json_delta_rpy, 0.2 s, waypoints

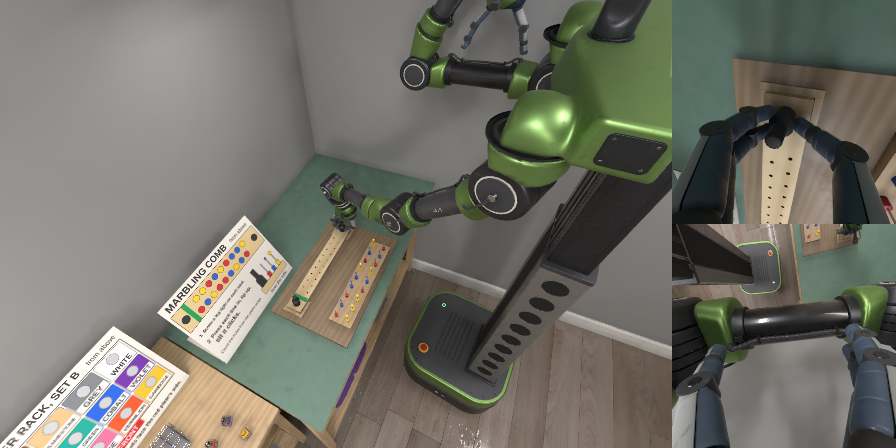R 260 -220 1526, 0 0 -100, 100 0 0, 126, tips 0 -75 146, 12 74 147, -12 74 147. L 622 65 854, 22 2 -98, -97 -11 -22, 18, tips 0 18 145, 12 -18 146, -12 -18 147. Base. Camera 77 759 1898, 42 -50 -76, -83 -55 -9

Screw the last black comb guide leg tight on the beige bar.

{"right": {"position": {"x": 0.4, "y": -0.3, "z": -0.1}}, "left": {"position": {"x": 0.3, "y": 1.4, "z": -0.1}, "rotation": {"roll": 0.6, "pitch": 0.8, "yaw": -40.5}, "grip": 0.03, "thumb": {"thumb_x": 0.0, "thumb_y": -12.6, "thumb_z": -4.7}, "index": {"index_x": 0.0, "index_y": 9.9, "index_z": -3.1}, "middle": {"middle_x": 0.0, "middle_y": 10.8, "middle_z": -3.9}}, "base": {"forward": 0.1, "left": 0.0, "turn_left": 0.0}}
